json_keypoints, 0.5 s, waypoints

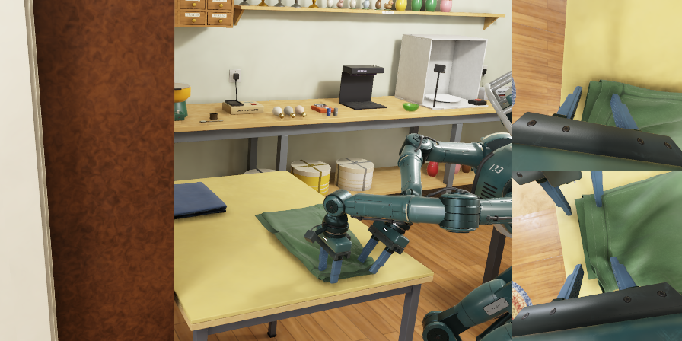R 448 236 826, 47 24 -85, 56 -83 7, 50. L 554 312 822, 4 -6 -100, 56 -82 7, 53. Base. Camera 507 1680 1554, 18 -93 -32, -98 -20 5
{"right": {"points": [391.7, 206.5, 928.0, 428.8, 264.9, 823.9, 468.1, 206.8, 829.0]}, "left": {"points": [548.9, 318.6, 941.3, 574.7, 281.8, 824.2, 533.5, 341.8, 819.0]}, "base": [0.0, 0.0, 0.000]}

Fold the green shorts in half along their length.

{"right": {"points": [391.8, 206.4, 923.3, 428.9, 264.9, 819.2, 468.2, 206.7, 824.3]}, "left": {"points": [549.0, 318.6, 936.8, 574.9, 281.8, 819.7, 533.6, 341.9, 814.5]}, "base": [0.0, -0.2, 0.000]}
